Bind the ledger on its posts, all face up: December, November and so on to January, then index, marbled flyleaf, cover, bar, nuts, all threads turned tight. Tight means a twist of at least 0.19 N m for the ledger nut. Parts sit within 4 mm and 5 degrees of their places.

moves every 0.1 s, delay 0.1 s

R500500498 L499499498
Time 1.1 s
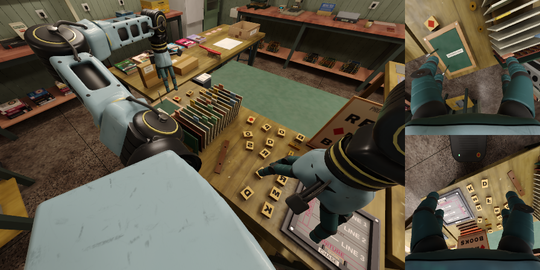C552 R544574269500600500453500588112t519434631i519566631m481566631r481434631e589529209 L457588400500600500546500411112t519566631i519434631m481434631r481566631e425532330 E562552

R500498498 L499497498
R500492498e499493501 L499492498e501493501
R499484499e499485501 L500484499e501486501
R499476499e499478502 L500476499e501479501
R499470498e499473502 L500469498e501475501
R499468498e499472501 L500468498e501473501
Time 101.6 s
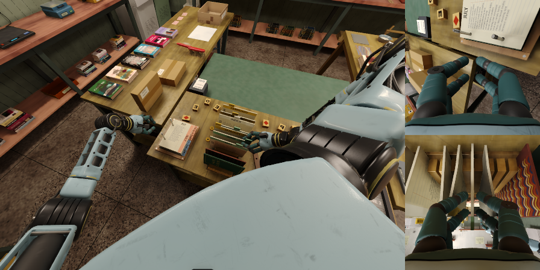C560 R553653327435571526464500407012t519486631i519514631m481514631r481486631e597538313 L429648352533579551486557419011t519513631i519486631m481486631r481514631e414598247 E470560

hold
Rt500506500i500495500m500496500
Rt500506500i500495500m500496501r500506500
Rt500501500i500497500m500496501r500505500
Rt500502499i500498499m500499500r500502499
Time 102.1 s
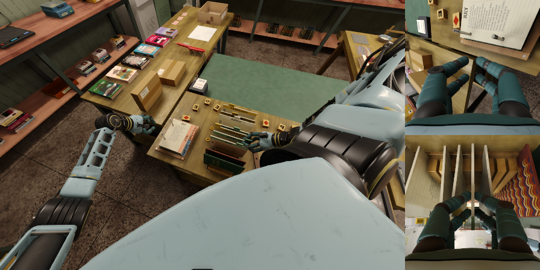C560 R553653327435571526464500407002t519492632i519510632m481510631r481492632e597538313 L429648352533579551486557419011t519513631i519486631m481486631r481514631e414598247 E470560

Rt500513493i500481490m500482490r500518490
Rt500524485i500466477m500467477r500533476
Rt500530479i500458465m500459465r500541465
hold
R503496497m500461467
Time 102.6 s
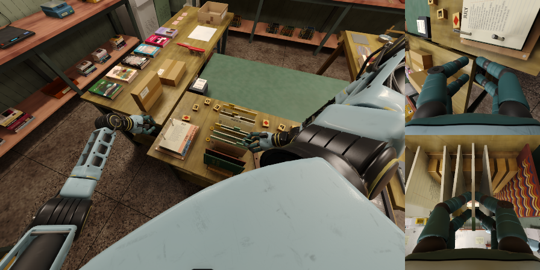C560 R553653327435571526464500407000t519494630i519508631m481508630r481494631e597538313 L429648352533579551486557419011t519513631i519486631m481486631r481514631e414598247 E470560

R510490495
R520479491
R531468486
R541458482e475464510
R549451479
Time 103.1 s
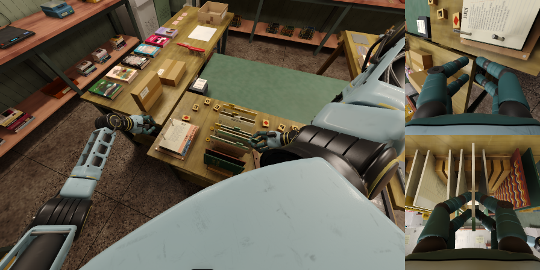C560 R560646324435571526464501407000t519495630i519508631m481508630r481494631e594532314 L429648352533579551486557419011t519513631i519486631m481486631r481514631e414598247 E470560

R553446477
R554444477
R555444477e484480501
R555444476e488486501
R555444476t499527481m500461466r500539466e494492499
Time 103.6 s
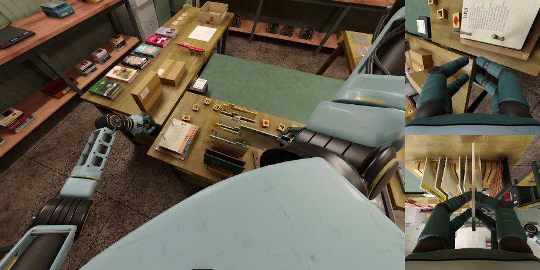C560 R583624316435571526463501407000t519495630i519508631m481508630r481494631e585519316 L429648352533579551486557419011t519513631i519486631m481486631r481514631e414598247 E470560

R555443476499500502500e500496497
R538453477497501507500
R508470480493503516500
R475491485490505525500
R452508491488506530500
